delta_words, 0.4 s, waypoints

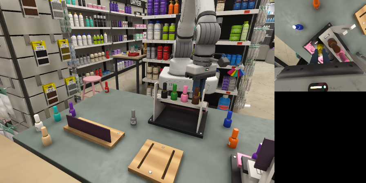R 236 240 549, 0 100 0, -89 0 -45, 14. Base. Camera 366, -1 38 93, 100 1 0

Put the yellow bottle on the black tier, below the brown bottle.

R down 1 open 15 B500500500
